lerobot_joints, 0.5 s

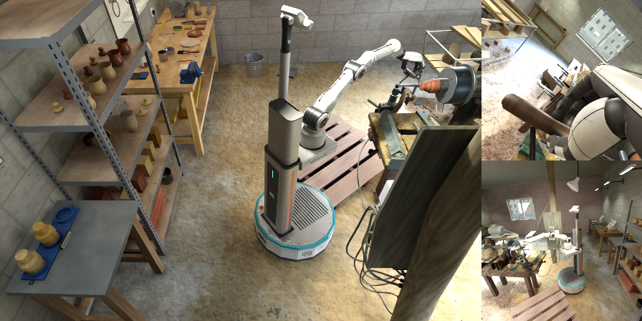R joints -9 55 41 -61 53 42, 968 25 271, 25 -21 -94, 86 -41 32, 26, tips 21 38 176, 30 86 178, 6 85 178, -17 81 172, -39 83 155. Torso joints 574. Base. Camera -965 -942 1387, 33 61 -72, 85 -53 -5
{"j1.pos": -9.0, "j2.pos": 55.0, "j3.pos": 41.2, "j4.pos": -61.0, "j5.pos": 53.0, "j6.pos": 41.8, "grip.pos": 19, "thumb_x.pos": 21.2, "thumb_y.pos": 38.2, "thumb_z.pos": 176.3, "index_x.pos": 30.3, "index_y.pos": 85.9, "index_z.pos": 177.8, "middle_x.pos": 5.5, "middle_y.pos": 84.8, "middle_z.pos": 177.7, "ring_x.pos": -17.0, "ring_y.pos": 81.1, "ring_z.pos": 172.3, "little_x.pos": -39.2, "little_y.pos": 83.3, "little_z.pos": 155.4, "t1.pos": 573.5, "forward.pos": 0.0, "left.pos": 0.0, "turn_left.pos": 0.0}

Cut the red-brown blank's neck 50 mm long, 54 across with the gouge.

{"j1.pos": -8.7, "j2.pos": 54.6, "j3.pos": 41.6, "j4.pos": -61.0, "j5.pos": 52.9, "j6.pos": 41.5, "grip.pos": 8, "thumb_x.pos": 15.0, "thumb_y.pos": 66.1, "thumb_z.pos": 167.5, "index_x.pos": 29.4, "index_y.pos": 72.1, "index_z.pos": 173.0, "middle_x.pos": 6.9, "middle_y.pos": 74.0, "middle_z.pos": 173.1, "ring_x.pos": -17.3, "ring_y.pos": 78.0, "ring_z.pos": 171.2, "little_x.pos": -39.1, "little_y.pos": 83.2, "little_z.pos": 155.4, "t1.pos": 573.7, "forward.pos": -0.1, "left.pos": -0.1, "turn_left.pos": 0.0}
